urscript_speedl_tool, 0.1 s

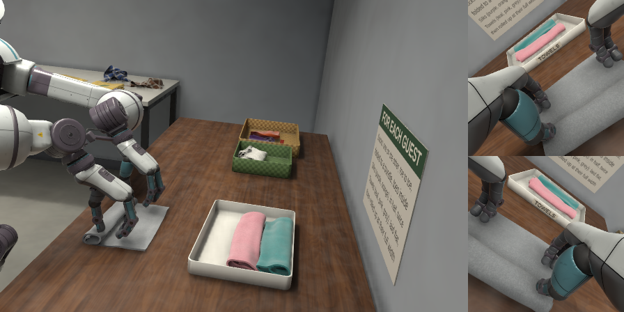R -259 561 982, -4 100 0, 99 4 -10, 32, tips 21 32 153, 29 84 155, 6 84 154. L -226 561 1159, -4 100 0, -97 -4 24, 32, tips 21 -31 153, 30 -85 155, 6 -84 154. Base. Camera 1402, 3 33 94, 100 -9 0

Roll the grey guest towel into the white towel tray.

speedl(in_tool([0.000, -0.001, -0.101, -0.20, -0.02, 0.00]), a=5) # right
rq_move(185) # right
set_thumb([0.000, 0.000, 0.000]) # right
set_index([0.000, 0.000, 0.000]) # right
set_middle([0.000, 0.000, 0.000]) # right
speedl(in_tool([0.000, 0.002, -0.101, 0.12, -0.04, 0.00]), a=5) # left
rq_move(185) # left
set_thumb([0.000, 0.000, 0.000]) # left
set_index([0.000, 0.000, 0.000]) # left
set_middle([0.000, 0.000, 0.000]) # left
set_base([0.000, 0.000, 0.00])
